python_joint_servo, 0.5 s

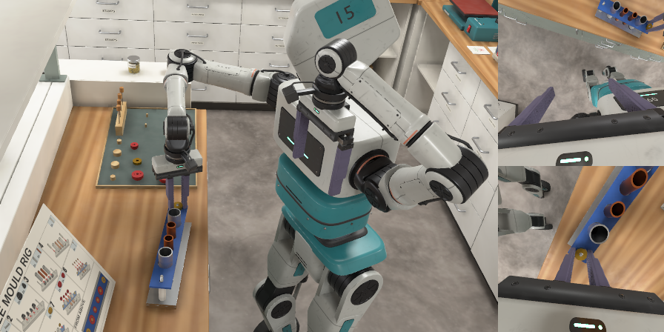R joints 96 46 -97 115 -88 85 165, 406 -176 102, 0 0 -100, 99 -10 0, 27. L joints 161 46 -104 104 -32 114 -115, 252 215 455, 0 0 -100, 0 -100 0, 128. Torso joints 398. Base. Camera 870 970 1169, -41 -69 -60, -88 47 7
right.servo_j([1.673, 0.797, -1.696, 2.006, -1.529, 1.491, 2.875])
right.gripper.move(0.027)
left.servo_j([2.815, 0.810, -1.823, 1.820, -0.555, 1.987, -2.014])
left.gripper.move(0.128)
torso.move(0.398)
base.move(0.000, 0.000, 0.000)

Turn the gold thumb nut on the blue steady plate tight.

right.servo_j([1.671, 0.797, -1.694, 2.005, -1.530, 1.492, 2.822])
right.gripper.move(0.040)
